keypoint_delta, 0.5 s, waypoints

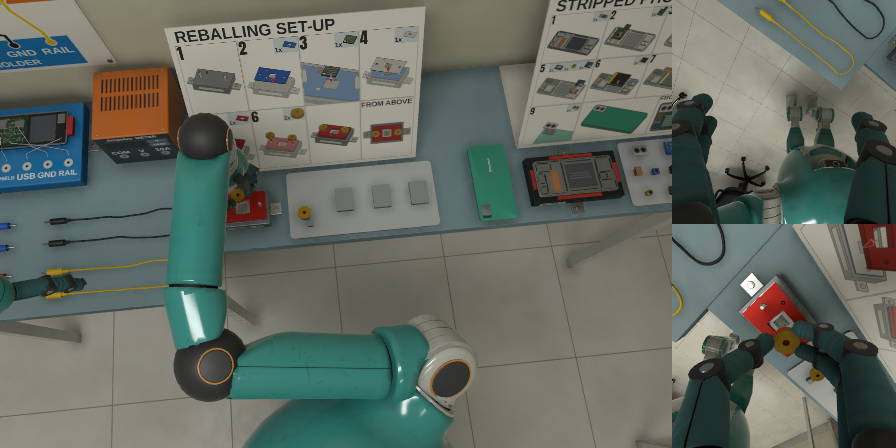R -179 898 318, 0 100 1, 53 -1 85, 17, tips 0 -17 145, 12 16 147, -12 17 146. L -414 712 81, 0 100 0, 81 0 58, 126, tips 0 75 145, 12 -74 147, -12 -74 147. Base. Camera 987, 0 96 28, 100 0 0

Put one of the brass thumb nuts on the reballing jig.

R472505488510501510487501488t500512496i500490497m500490497 L500500500
